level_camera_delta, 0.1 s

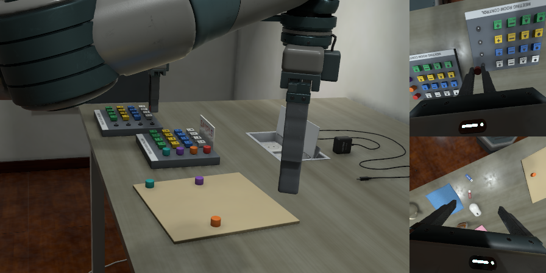R 133 251 672, 0 100 0, 21 0 98, 128. L -145 445 1659, 0 100 -1, -30 1 95, 20. Base. Camera 534, 2 31 95, 100 -5 0

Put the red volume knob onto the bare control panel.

R500500500 L497518521501500500480 B500500500
